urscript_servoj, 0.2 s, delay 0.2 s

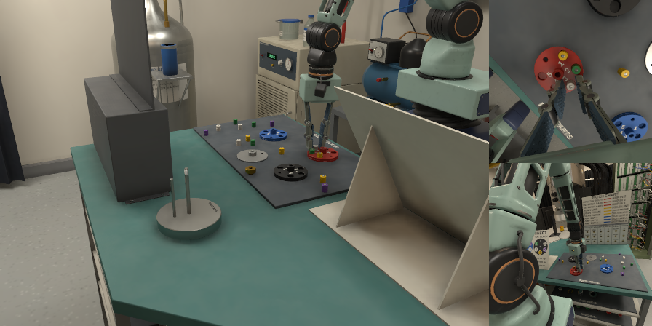R joints 13 33 7 124 -10 24 -69, 421 -52 40, 0 -1 -100, 94 -34 0, 21. Torso joints 446. Base. Camera 1083 847 470, -40 -82 -41, -90 44 0
servoj([0.2254, 0.5693, 0.1136, 2.1577, -0.1704, 0.4241, -1.2021])
rq_move(216)
set_torso([0.446])
set_base([0.000, 0.000, 0.0000])

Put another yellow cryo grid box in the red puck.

servoj([0.2347, 0.5254, 0.1222, 2.1500, -0.1536, 0.4753, -1.1942])
rq_move(201)
